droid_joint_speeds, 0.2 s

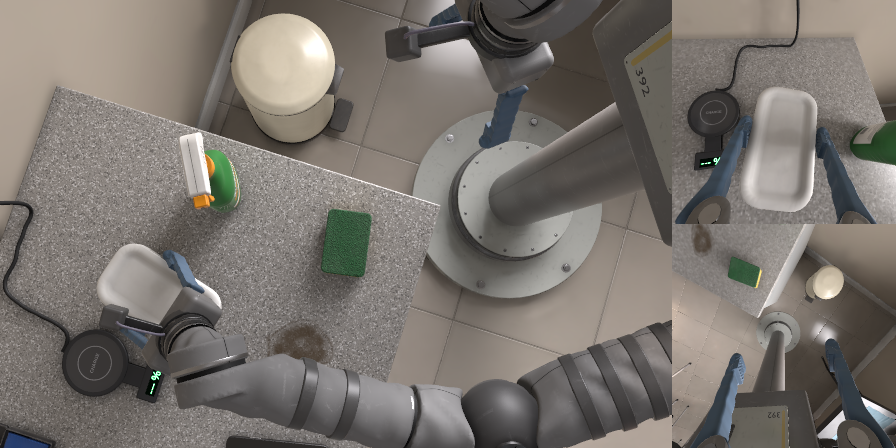R joints 117 33 -76 121 -100 127 -137, 327 -94 1207, 0 0 -100, 10 -100 0, 124. L joints 73 11 -55 53 -136 82 -40, 778 20 980, 38 -44 -82, -76 -65 0, 98. Camera 528 74 1903, -2 -8 -100, -96 28 0

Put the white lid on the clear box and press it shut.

[0.00, 0.00, 0.00, 0.00, 0.00, 0.00, 0.00, 0.00, -0.03, 0.00, 0.00, -0.01, 0.00, -0.04, 0.00, 0.26]
